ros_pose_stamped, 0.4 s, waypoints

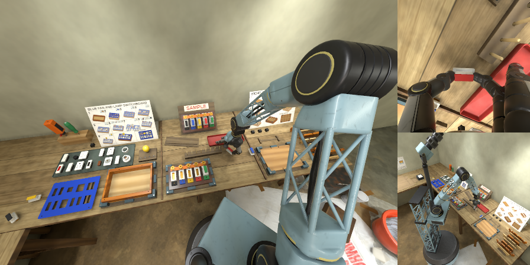R 526 345 49, 0 0 -100, 26 97 0, 35, tips 0 -30 175, 30 106 172, 0 28 178, -30 106 172. Base. Head 35 52. Camera 2 253 863, 50 35 -79, 58 -82 0
pose: {position: {x: 0.5255, y: 0.3450, z: 0.0488}, orientation: {x: -0.130, y: -0.992, z: 0.002, w: 0.000}}
gripper: {position: 0.0353}
thumb: {thumb_x: 0.0000, thumb_y: -0.0301, thumb_z: 0.1751}
index: {index_x: 0.0303, index_y: 0.1057, index_z: 0.1717}
middle: {middle_x: 0.0000, middle_y: 0.0285, middle_z: 0.1777}
ring: {ring_x: -0.0303, ring_y: 0.1057, ring_z: 0.1717}
base: {forward: 0.0000, left: 0.0000, turn_left: 0.000}
head: {pan: 0.616, tilt: 0.909}

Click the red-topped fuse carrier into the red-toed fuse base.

pose: {position: {x: 0.5257, y: 0.3451, z: 0.0906}, orientation: {x: -0.130, y: -0.991, z: 0.002, w: 0.001}}
gripper: {position: 0.0206}
thumb: {thumb_x: 0.0000, thumb_y: -0.0046, thumb_z: 0.1654}
index: {index_x: 0.0303, index_y: 0.1076, index_z: 0.1700}
middle: {middle_x: 0.0000, middle_y: -0.0126, middle_z: 0.1587}
ring: {ring_x: -0.0303, ring_y: 0.1077, ring_z: 0.1700}
base: {forward: 0.0001, left: 0.0000, turn_left: 0.000}
head: {pan: 0.613, tilt: 0.909}
